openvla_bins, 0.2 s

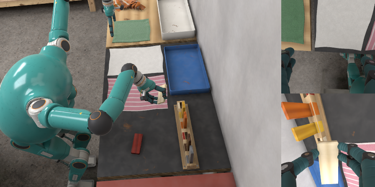R 95 24 1426, 62 52 59, -78 29 56, 35, tips 0 -26 145, 12 26 146, -12 26 147. L -164 -389 1704, 8 67 74, 5 74 -67, 126, tips 0 75 145, 12 -74 147, -12 -74 147. Base. Camera 1201, -8 -67 -74

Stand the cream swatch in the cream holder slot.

139 123 125 93 122 82 40 128 128 128 128 128 128 128 128 128 128 128 128 128 128 128 255 128 128 128 128 128 128 128 128 128 128 128 128
